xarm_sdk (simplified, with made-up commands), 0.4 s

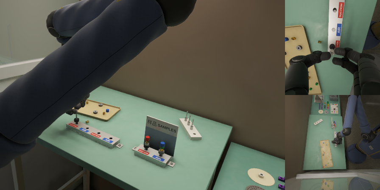R 467 -484 75, 1 0 -100, -69 72 -1, 5, tips 0 -16 158, 15 14 161, -15 10 159. Base. Camera -394 -479 501, 88 -30 -37, -28 -95 9
arm.set_servo_cartesian([466.7, -483.8, 75.0, -179.6, 0.4, -136.4])
arm.set_gripper_position(30)
arm.move_thumb(0.0, -15.9, 158.5)
arm.move_index(15.2, 13.8, 160.5)
arm.move_middle(-15.2, 10.1, 159.1)
base.move(0.0, 0.0, 0.0)

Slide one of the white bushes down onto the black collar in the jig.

arm.set_servo_cartesian([464.5, -486.1, 68.3, -179.6, 0.4, -136.4])
arm.set_gripper_position(10)
arm.move_thumb(0.0, -13.3, 156.9)
arm.move_index(15.2, 10.8, 159.4)
arm.move_middle(-15.2, 10.7, 159.2)
base.move(0.1, 0.0, 0.0)
